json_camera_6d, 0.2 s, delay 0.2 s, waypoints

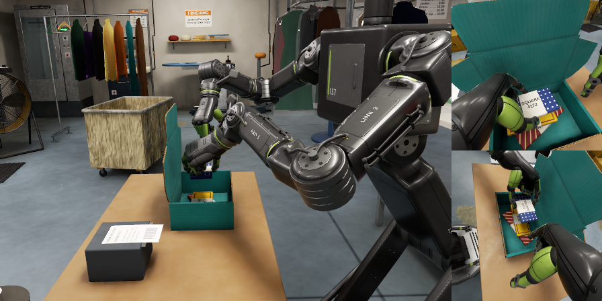R -22 -30 1143, 38 88 30, -58 48 -66, 62, tips 15 -6 124, 15 100 125, 6 44 74, -10 40 66, -22 39 60. L -67 50 1004, -2 66 75, 100 -4 6, 35, tips 16 -13 124, 15 -81 126, 6 -45 63, -10 -42 56, -22 -42 51. Base. Camera 458, -2 -96 -28
{"right": {"position": [-0.022, -0.030, 1.143], "rotation": [0.722, -0.074, -0.687, -0.579, 0.478, -0.660], "gripper": 0.062, "thumb": [0.015, -0.006, 0.124], "index": [0.015, 0.100, 0.125], "middle": [0.006, 0.044, 0.074], "ring": [-0.010, 0.040, 0.066], "little": [-0.022, 0.039, 0.060]}, "left": {"position": [-0.067, 0.050, 1.004], "rotation": [-0.065, -0.749, 0.660, 0.998, -0.037, 0.056], "gripper": 0.035, "thumb": [0.016, -0.013, 0.124], "index": [0.015, -0.081, 0.126], "middle": [0.006, -0.045, 0.063], "ring": [-0.010, -0.042, 0.056], "little": [-0.022, -0.042, 0.051]}, "base": [0.000, 0.000, 0.000]}

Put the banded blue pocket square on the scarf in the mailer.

{"right": {"position": [-0.022, -0.030, 1.143], "rotation": [0.722, -0.074, -0.688, -0.580, 0.477, -0.660], "gripper": 0.062, "thumb": [0.015, -0.006, 0.125], "index": [0.015, 0.099, 0.125], "middle": [0.006, 0.044, 0.074], "ring": [-0.010, 0.041, 0.066], "little": [-0.022, 0.040, 0.059]}, "left": {"position": [-0.074, 0.045, 1.058], "rotation": [-0.022, -0.751, 0.660, 1.000, -0.020, 0.011], "gripper": 0.020, "thumb": [0.016, -0.031, 0.122], "index": [0.016, -0.063, 0.123], "middle": [0.006, -0.044, 0.063], "ring": [-0.011, -0.042, 0.056], "little": [-0.021, -0.041, 0.051]}, "base": [0.000, 0.001, 0.000]}
